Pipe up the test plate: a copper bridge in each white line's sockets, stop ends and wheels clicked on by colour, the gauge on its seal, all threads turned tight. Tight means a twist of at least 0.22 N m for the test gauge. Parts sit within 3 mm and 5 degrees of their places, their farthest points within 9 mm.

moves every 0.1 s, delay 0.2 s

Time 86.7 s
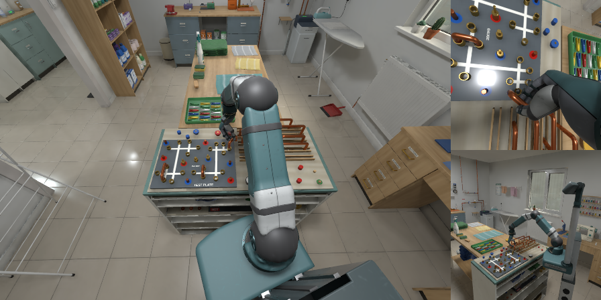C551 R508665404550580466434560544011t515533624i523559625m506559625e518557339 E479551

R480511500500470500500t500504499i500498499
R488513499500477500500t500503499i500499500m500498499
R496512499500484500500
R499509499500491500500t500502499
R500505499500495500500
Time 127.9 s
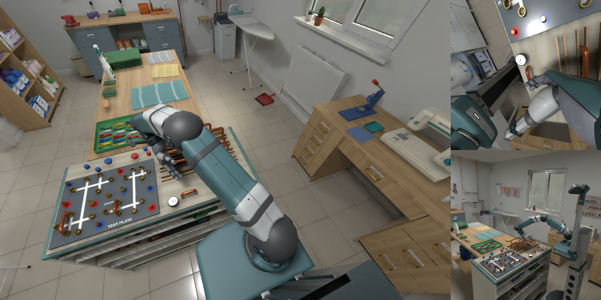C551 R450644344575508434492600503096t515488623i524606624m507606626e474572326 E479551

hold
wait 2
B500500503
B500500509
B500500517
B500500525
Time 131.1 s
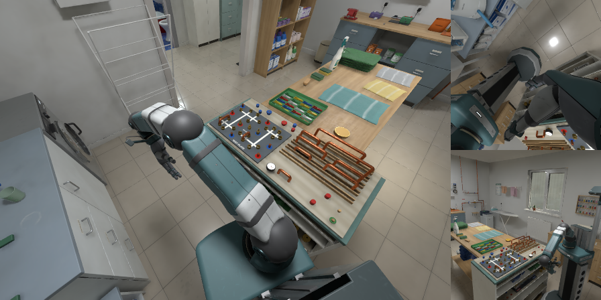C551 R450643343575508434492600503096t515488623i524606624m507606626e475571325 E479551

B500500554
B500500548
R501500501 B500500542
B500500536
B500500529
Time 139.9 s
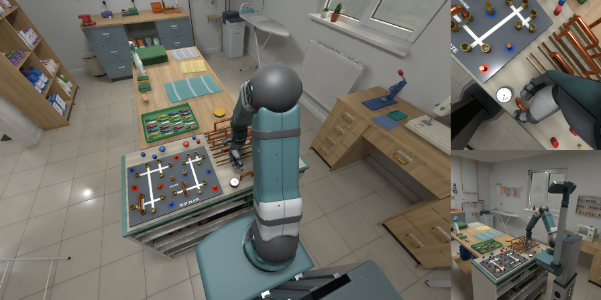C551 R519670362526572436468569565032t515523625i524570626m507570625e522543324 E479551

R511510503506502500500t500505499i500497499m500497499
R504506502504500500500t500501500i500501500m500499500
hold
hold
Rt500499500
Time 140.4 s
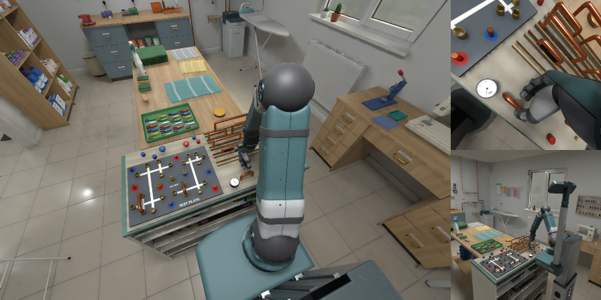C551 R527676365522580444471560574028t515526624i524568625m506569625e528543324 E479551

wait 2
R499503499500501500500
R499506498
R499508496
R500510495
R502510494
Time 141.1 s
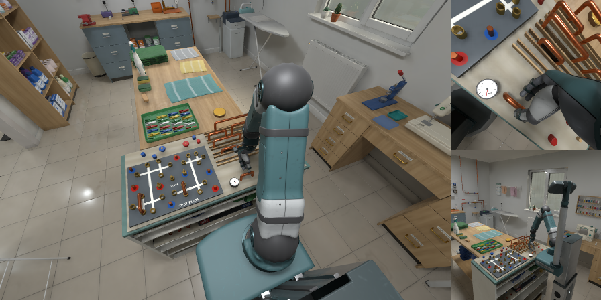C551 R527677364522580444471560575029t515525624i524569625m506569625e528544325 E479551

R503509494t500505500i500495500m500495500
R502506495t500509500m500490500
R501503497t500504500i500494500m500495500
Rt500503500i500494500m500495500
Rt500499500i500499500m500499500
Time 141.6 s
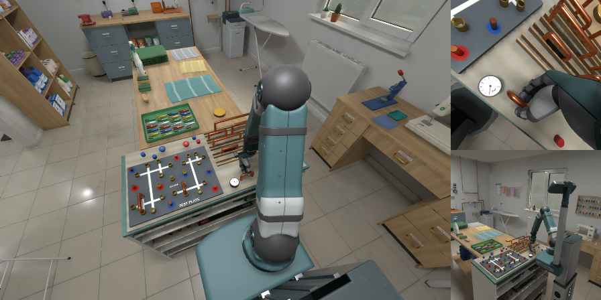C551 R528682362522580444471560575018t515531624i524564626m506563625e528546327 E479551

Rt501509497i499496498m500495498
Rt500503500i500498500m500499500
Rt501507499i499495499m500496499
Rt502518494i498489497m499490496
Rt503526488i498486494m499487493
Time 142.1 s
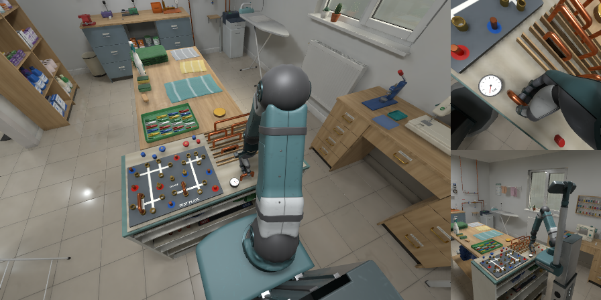C551 R528682361522580444471560575012t515533624i524560625m507560625e529546327 E479551

Rt502521491i498489496m499490495
R500501500t501518493m499491496
Rt501516495i498491497
Rt501515495m500493497
Rt501513496i500493498m500494498
R500500499t501512496i500494498m500495498
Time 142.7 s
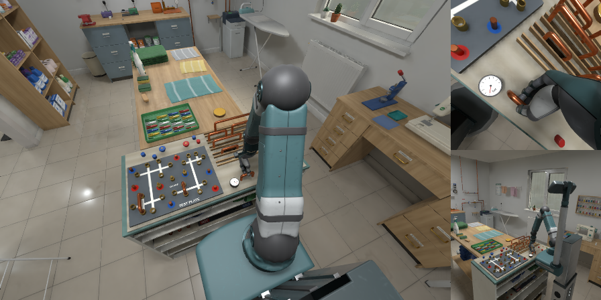C551 R528682361522580444471560575010t515534624i523558625m506558624e529546327 E479551

Rt501510497
R500497500t501509498i499495499m500496499
R500492500i499496499
R500485500500499500500t501508498
R500480500500498500500t500506498m500497498
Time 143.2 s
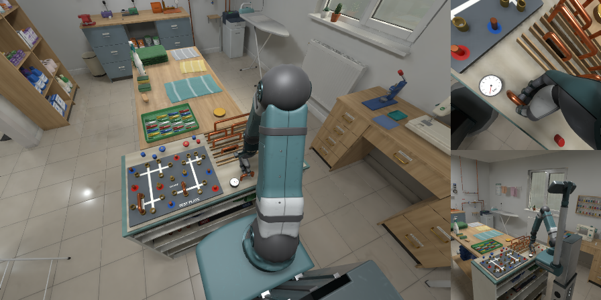C551 R528681361522580444471560575010t515533624i524558625m506559625e529545326 E479551

R495476501499492500500t500504499i500497499m500498499
R486473504499484500500t500503499i500498499
R474475508500475500500
R463482512500469500500m500498499
R454490515499466500500t501506499
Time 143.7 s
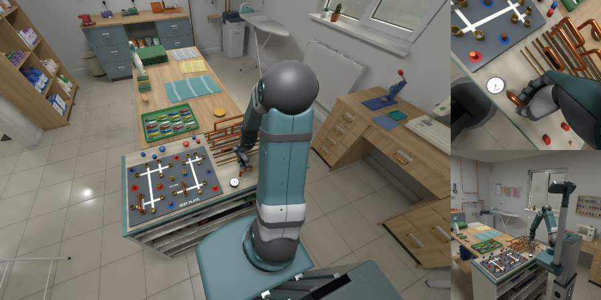C551 R524669363531580448459560568012t515532624i524559625m506559625e527540319 E479551

R448497518499464500500t501508498i499497499m500497499
R444502519500464500500t501509498i499496499m500496499
R441504520500465500500t501508498
R439505521500465500500t501506498
R439506522500465500500t501505498i499497499m499497498
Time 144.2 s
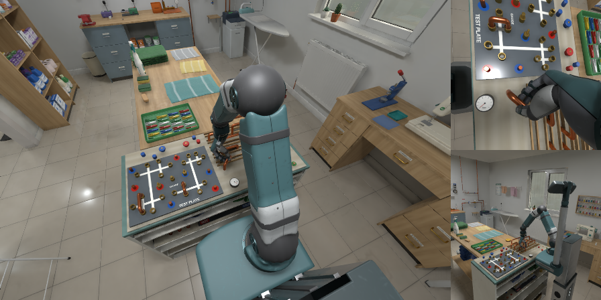C551 R499666373556580477426561529011t515533624i524559625m507559626e514543321 E479551

R442507520500467500500t500503499m499497499
R447508519500470501500i500498499m500498499
R456508515501476501500t501507498i500497499m500497499
R469508511501482501500t501508498i500496499
R482507507500489500500t501509498m500496498
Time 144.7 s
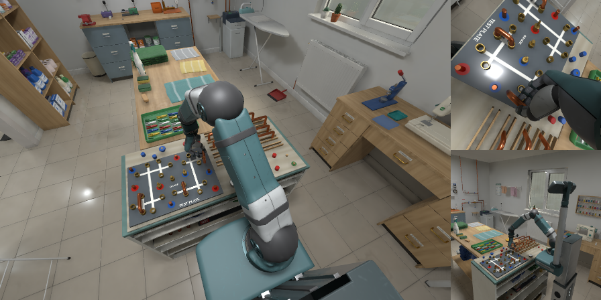C551 R469669385559580512422561482011t515532624i524559625m507559625e497554328 E479551

R492506504500494500500i499496499
Rt501507498
R500501500t500505499i499497499m499497499
Rt500504499m499498499
Rt500503499i500498499
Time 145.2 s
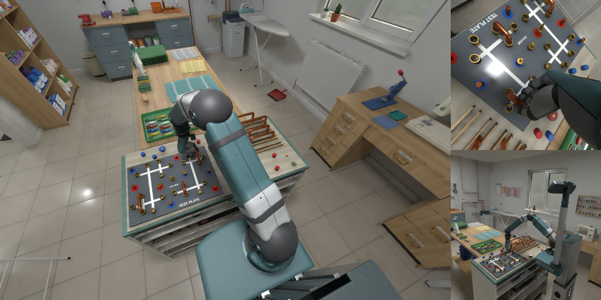C551 R461672388557580521426560471011t515533624i524559625m507559625e492560330 E479551

Rt500503499m500499499
Ri500499500
Rt501506499i499498500m500498500
Rt501509498i499496499m500496499
Rt501508498
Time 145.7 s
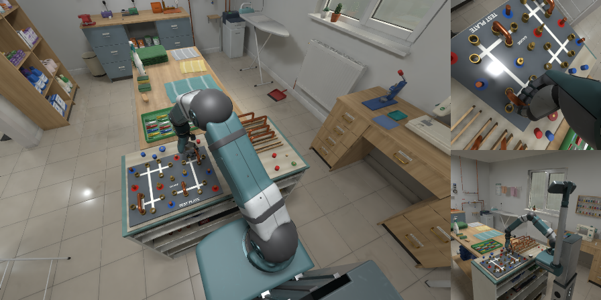C551 R461672388557580521426560471012t515532624i524559626m506559625e492560330 E479551

R500501500499501500500t500505499
R500503501498503499500t500504499i500497499m500497499
R500504502498503498500t500503499
R501505501t500503499m500498499
R501504500t500503499i499498500
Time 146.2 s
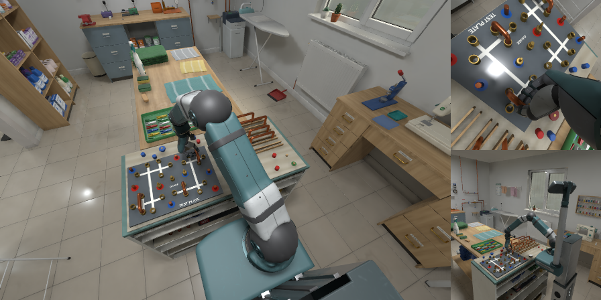C551 R461673389558579518426561472011t515533624i524559626m507559626e491561331 E479551

R501503500500500500500t501503500
R500502501t501502500i500499500
R499501501m500499500
hold
R499501499t499502499
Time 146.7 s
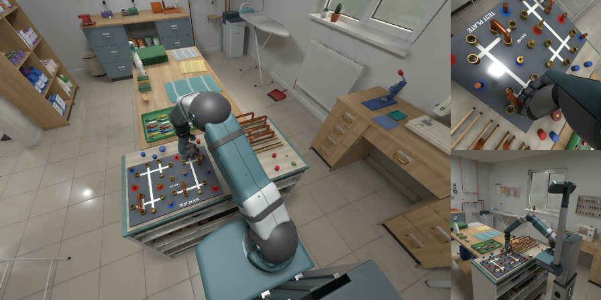C551 R462675389559579517426561472012t516532625i524558626m507558625e491563332 E479551

hold
R500501499
R501500499
R502500501
R501501502
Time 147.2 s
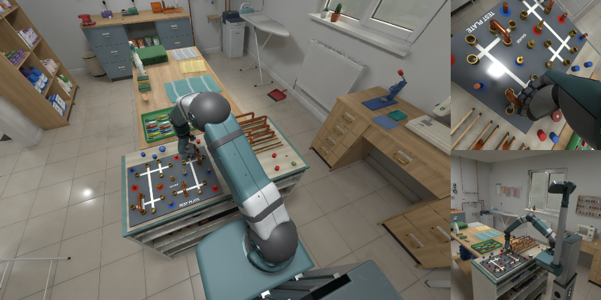C551 R461675388559579517426561472012t515531625i524558626m507558625e491563332 E479551

R499501502
hold
R498501499
R499501498
R501501498
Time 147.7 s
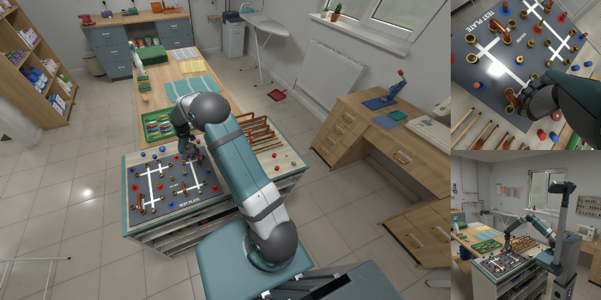C551 R461675389559579517426561472012t516531625i524558626m507558625e490563333 E479551

hold
R501501500
R501502501
hold
hold
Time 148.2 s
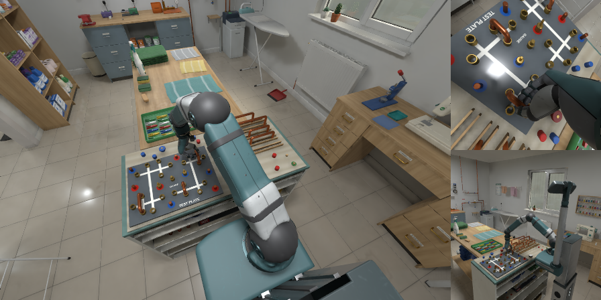C551 R461676388559579517426561472012t514531624i524558626m507558625e490563332 E479551

R500500500
hold
R499500500
R498501499500499500500
R497502499
R497503500
R498504500
R499504499
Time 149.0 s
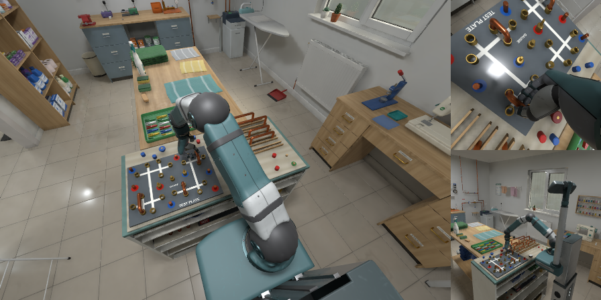C551 R461676388559579517426561471012t515531625i524558626m507558625e490564333 E479551

R500503499
R501503499
R502503500
hold
R501502501
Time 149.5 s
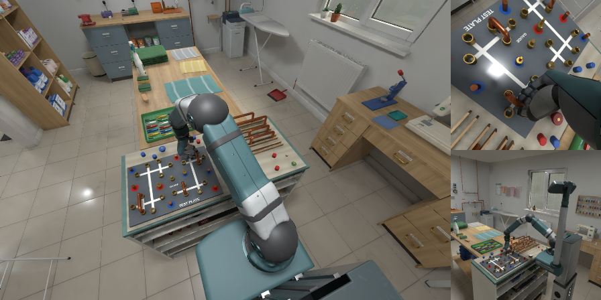C551 R460677388559579518426561471012t515531625i524558626m507558625e489565333 E479551

R500502501
hold
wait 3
R500502500
R500503500
R500503500
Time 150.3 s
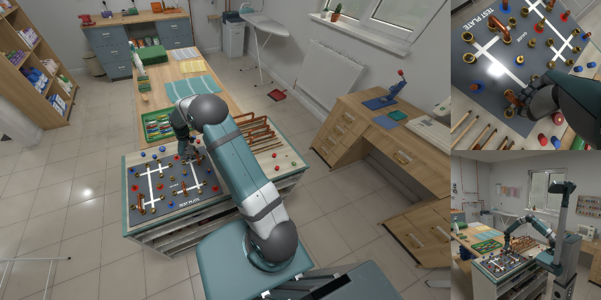C551 R460678388559579518426561471012t515530625i524558626m507558625e489565333 E479551

R500503500t500505500i500502500m500502500
hold
Rt501507499
Rt501509498
Rt501510498
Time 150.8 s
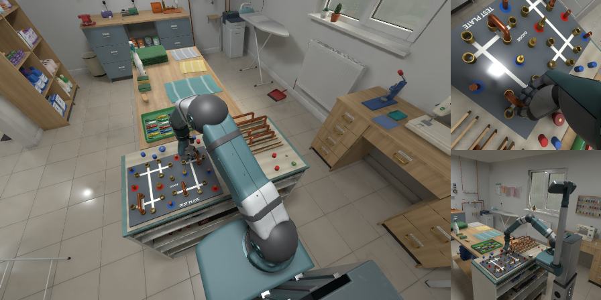C551 R460679388559579517426561471015t515529626i524559626m507559625e489565333 E479551

Rt501510498
hold
Rt501504498i500506500m500505500
R500501500t501499498i500509500m500509500
R500500500500499500500t501498498
Rt501498498
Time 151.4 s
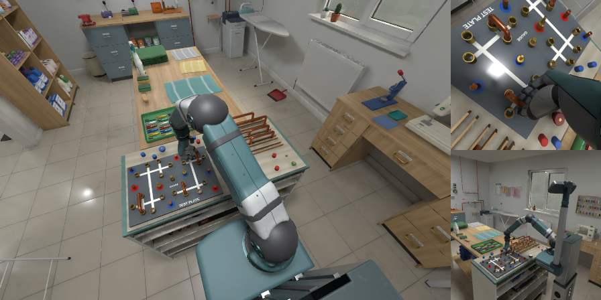C551 R460679388558579518426561471015t515531625i524561626m507561625e489565333 E479551

R499499500500500500500i500501500m500501500
R499499500t500498501
R498498499t499498502
R497494499t499498501
R495491498500502500500
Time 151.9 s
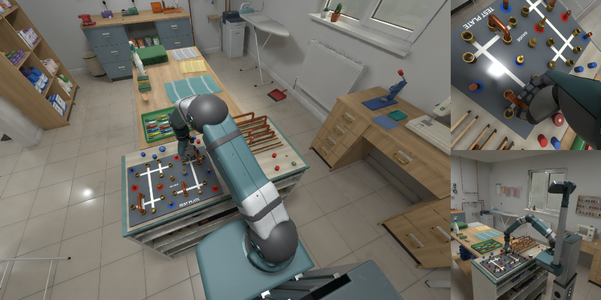C551 R460679388558579518426561471026t516528623i524568626m507568625e489565333 E479551

R493486498500507500500
R492482499501514500500
R495481502501524499500
R500483503501532499500
R506488505501537499500
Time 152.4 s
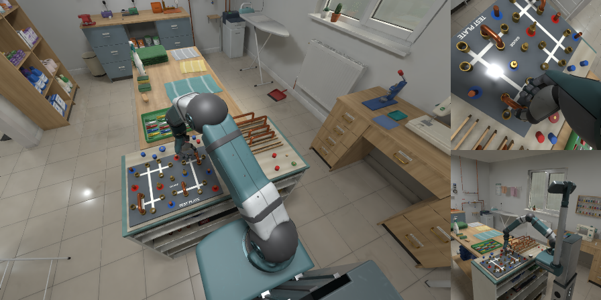C551 R457673387560579512424561479028t515526624i524568626m507568625e489563331 E479551

R511493506501538499500t500499500i500501500m500501500
R515496507501538499500
R517498507501538499500
R518499507501538499500
R519500506501537499500
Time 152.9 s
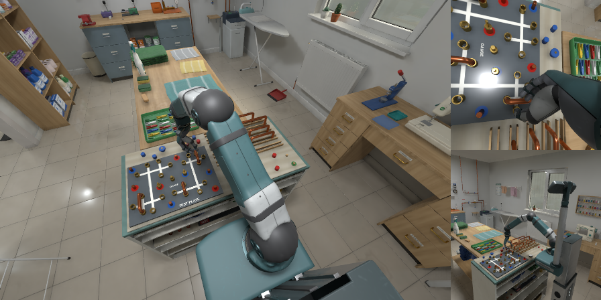C551 R461667388556578473428562530029t515525624i524569626m507569625e493562333 E479551

R519500506501537499500
R520500506501538499500
R521501506501538499500
R521501505501538499500
R520501505501537499500
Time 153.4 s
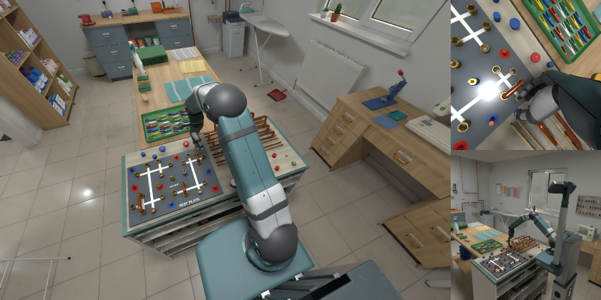C551 R470667390527578444466562570029t515525624i524569626m507569625e501559334 E479551

R520500504501537499500
R521501504501538499500
R521501503501538499500
R521500502500538499500
R521500502500538499500
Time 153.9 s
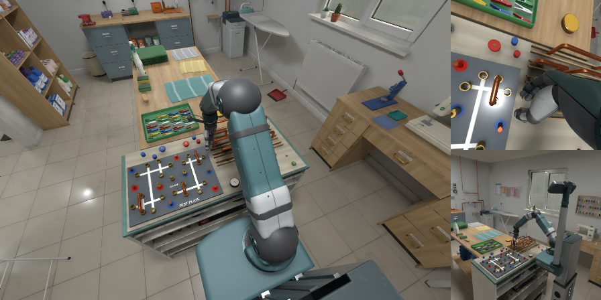C551 R479667393486579440520562576029t515525624i524569626m507569625e508555334 E479551

R521501502501537500500
R520501502501537500500
R520500502500538500500
R520501501500538500500
R520501501500538500500
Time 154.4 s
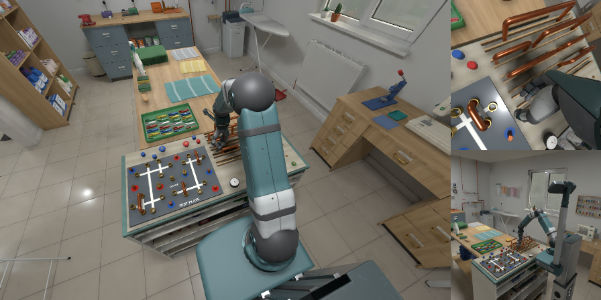C551 R489668395451580464565561545029t515525624i524569626m507569625e515551332 E479551

R519501501500538500500
R518501501500537500500
R518501501500537500500
R517502501500538500500
R516503500500538500500
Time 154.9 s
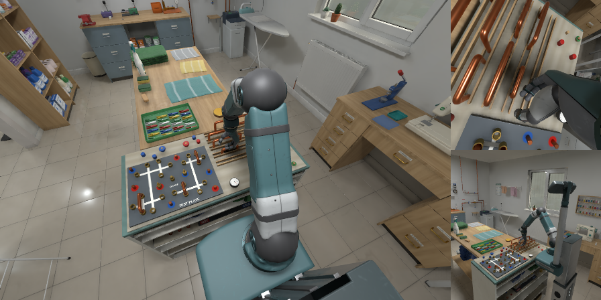C551 R499668397440580504580560493029t515525624i524569626m507569625e519548329 E479551

R514504501500538500500
R512506501500537500500
R507511500500535500500
R502514499500532500500
R499513499500525500500
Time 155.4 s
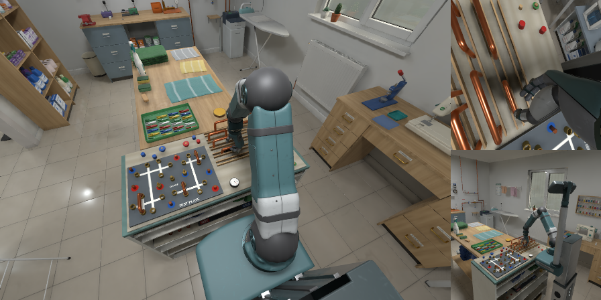C551 R507670399455580539560560447029t515525624i524569626m507569625e521548329 E479551

R499510499501517500500
R500506499500510500500
R500503500500505500500
hold
hold
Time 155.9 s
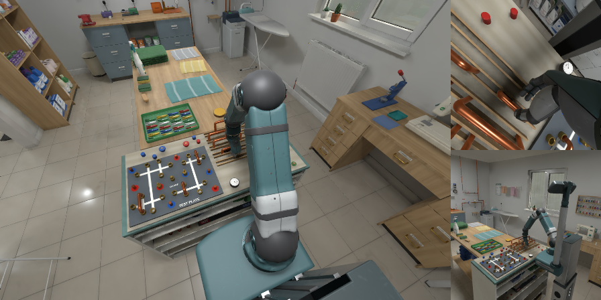C551 R509676399477580556530560426029t515525624i524569626m507569625e519550332 E479551

R500499500500500500500
hold
R500500500
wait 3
R500502502
R499505504
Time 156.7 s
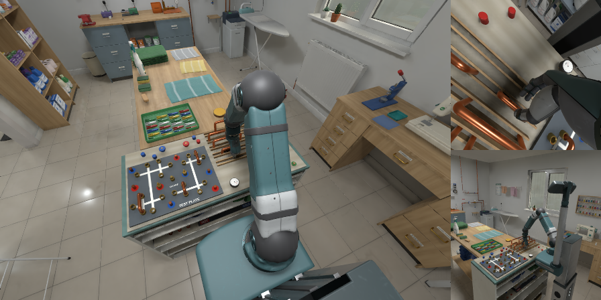C551 R509676399479580556528560425029t515525624i524569626m507569625e519551332 E479551

R498508506
R497510507
R497509507
R498509506t500504501i500494500m500495500
R498506505
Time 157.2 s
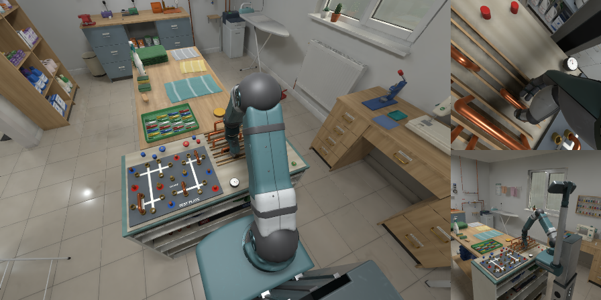C551 R508680402479580556528560425029t515525624i524569626m507569625e518553335 E479551

R499504502t500505500i500494500m500495500
Rt500506500i500495500m500495500
R500500500t501506498i499497499m500497499
Rt502517495i498491497m499492497
Rt500504499i499497499m500498499
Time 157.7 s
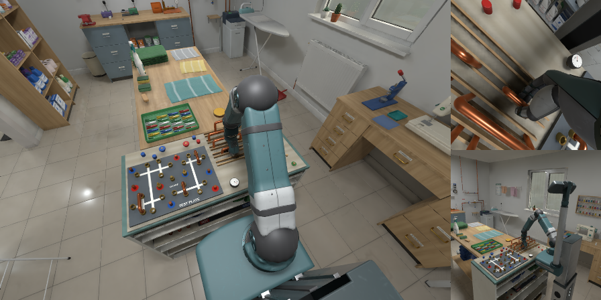C551 R508682403479580556528560425015t515531625i524561626m507562625e518556337 E479551

Rt501509497i499493498m500495498
Rt502518493i499489496m499491496
R500498500t502521492i498488496m499490496
R500493500t502520493
R500487500t502519493
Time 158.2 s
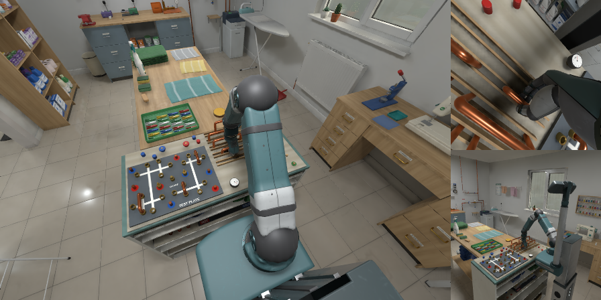C551 R508682403479580556528560425010t515535623i524559625m506560624e518556337 E479551

R500480500500499500500t502517494i499490497m500492497
R498475499500496500500t501515495i499491497m500493497
R486470495500489500500t501513496i499492498m499494498
R471468490500481500500t501511497i499494498m499495498
R455474485500474500500t501509497m499496498
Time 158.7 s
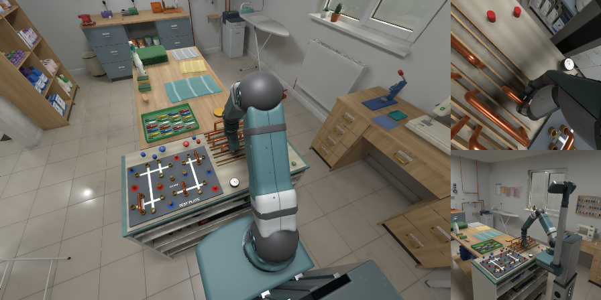C551 R507673403476580555531560427010t515535624i524559625m507560625e518552333 E479551

R443483482500470500500t501507497i499495498
R437490481500469500500t501506498i499496499m500497499
R435495480500470500500t501508498m500497499
R435497480500470500500t501512497i499494498m500495498
R435497480500470500500t501514496i499492497m500494497
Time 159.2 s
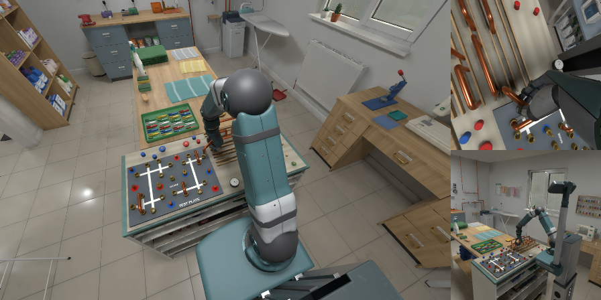C551 R478662394452580537563560451011t515534624i524559625m506560625e510546324 E479551

R434497480500471500500t501513496
R434498480500471500500t501511497i499493498m500494498
R434500480500471500500t501510497i499494498m499495498
R434502481500471500500t501509497i499495498
R439509483500472500500t501508498m500496499
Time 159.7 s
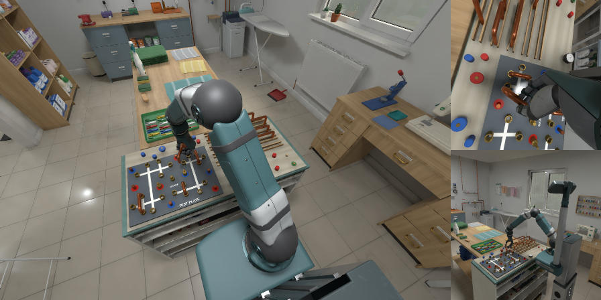C551 R446661383441580510579560486010t515534624i524559625m507560625e496549321 E479551

R447517485501474501500t501507498i499496499
R464522490501481501500t501508498
R481523495500488500500
R493517499500493500500t501507498m499497498
R498510501t501505499i499497499
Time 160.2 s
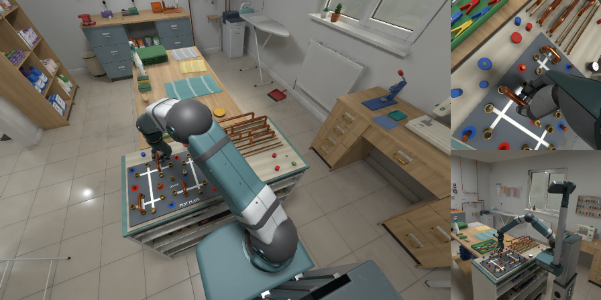C551 R416668374443580481576560525011t515534624i524559625m507560625e481561321 E479551

Rt501504499m500498499
hold
Rt501506498
hold
Rm499497499
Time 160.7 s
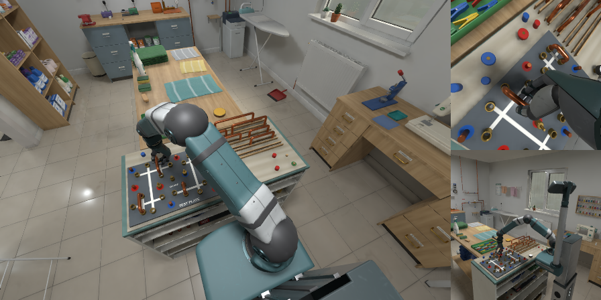C551 R415672373444580478575560528012t515533624i524559625m507560625e478564323 E479551

Rt501507498i499496498
Rt501509498i499495498m499495498
Rt501510497i499494498m500495498
R500500500t502513496i499493498m500494497
R500503500500501500500t501512496
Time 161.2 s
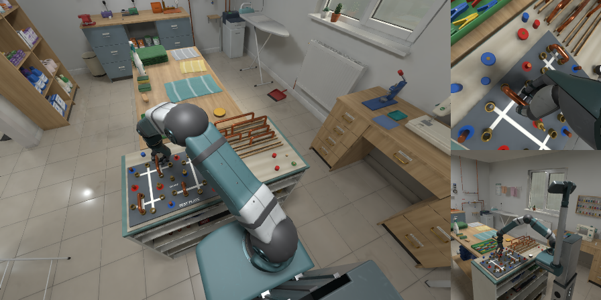C551 R415672374444580478575560528011t515534624i524559625m506560625e478564323 E479551

R500506500500502500500t501511497m500495498
R500506500t501510497i499494498
R501504500
R500503500t501509497i499495498m499496498
R500503499t501509498i499495499
